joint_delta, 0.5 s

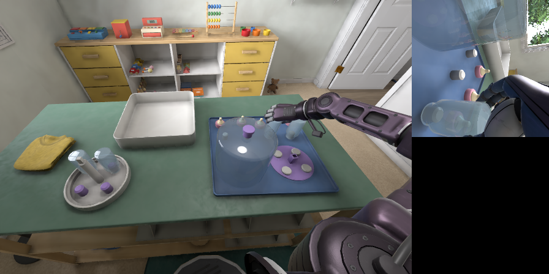R joints 82 92 -97 87 127 -33 -98, 464 -490 105, 49 -31 -82, 53 85 0, 44, tips 13 11 104, 18 68 105, 3 68 105, -11 64 102, -23 64 92. Torso joints 589. Base. Head -24 47. Camera 123 -36 545, 62 -27 -73, -40 -92 0

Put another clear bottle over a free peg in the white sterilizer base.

R536489577522398412620485t500518497i500490499m500492498r500498500l500500500 B500500500
